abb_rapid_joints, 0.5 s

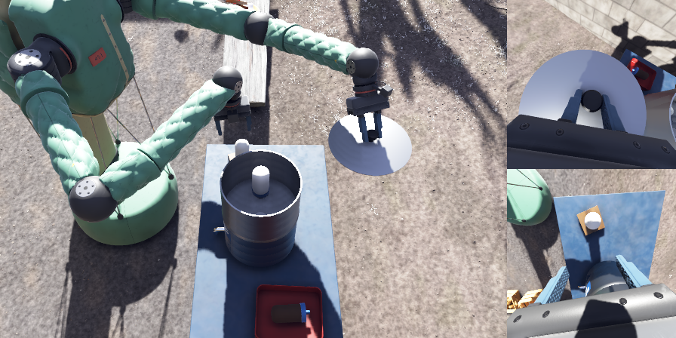R joints 90 40 -83 116 -90 94 -46, 687 -89 962, 5 3 -100, 85 52 6, 84. L joints 84 9 -54 51 -110 74 -13, 1112 -47 1073, 41 -47 -78, -75 -66 0, 33. Torso joints 568. Base. Camera 1163 -1043 2144, -24 56 -80, 92 39 0
T_ROB_R: MoveAbsJ [89.7,40.5,-82.6,116.1,-90.2,93.8,-46.2], vmax, fine, tool0;
T_ROB_R: g_MoveTo 84.2;
T_ROB_L: MoveAbsJ [83.6,8.6,-54.0,51.2,-109.9,74.1,-13.2], vmax, fine, tool0;
T_ROB_L: g_MoveTo 33.2;
Set_torso [567.6];
Set_base [0.0,0.0,0.0];

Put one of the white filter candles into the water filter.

T_ROB_R: MoveAbsJ [85.3,33.0,-86.3,113.6,-93.9,92.2,-58.4], vmax, fine, tool0;
T_ROB_L: MoveAbsJ [83.6,8.6,-54.1,51.4,-110.0,74.2,-13.1], vmax, fine, tool0;
T_ROB_L: g_MoveTo 21.4;
